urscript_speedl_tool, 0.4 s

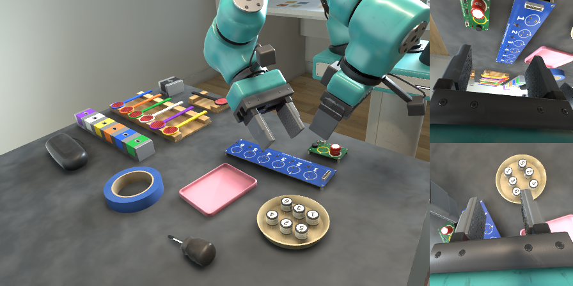R 74 308 511, 37 64 -67, -87 -1 -49, 50. L 175 322 568, -32 91 25, -64 -1 -77, 74. Camera 433, -6 52 85, 99 11 0

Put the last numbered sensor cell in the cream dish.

halt
